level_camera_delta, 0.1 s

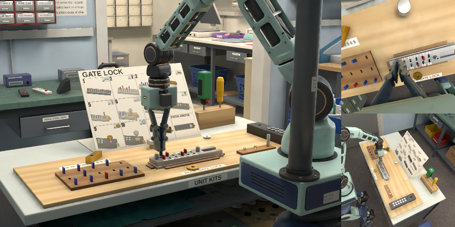R -35 441 1457, 0 100 -1, 86 0 51, 4. Base. Camera 1395, 0 23 97, 100 0 0

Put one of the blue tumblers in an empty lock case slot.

R500501500500500500496 B500500500
